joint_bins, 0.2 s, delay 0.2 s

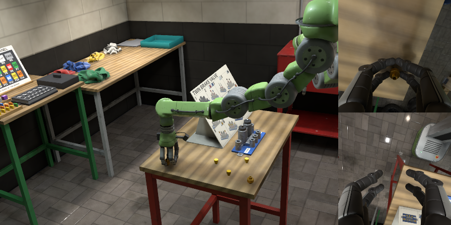R joints 58 -34 78 68 122 146 -43, 266 -491 127, 0 0 -100, -29 96 0, 51, tips 19 -33 146, 18 33 147, -18 33 146, -18 -33 146. L joints 3 36 20 30 148 103 66, 641 230 22, 0 0 -100, -21 98 0, 0, tips 19 8 143, 18 -6 142, -18 -17 146, -18 19 146. Torso joints 808. Base. Camera -116 1402 882, 49 -77 -41, -86 -50 -9

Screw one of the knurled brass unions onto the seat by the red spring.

129 128 128 128 128 128 128 102 128 128 128 128 128 128 128 128 128 128 128 128 122 93 163 148 114 156 106 0 128 128 128 128 128 128 128 128 128 128 128 128 128 128 128 128
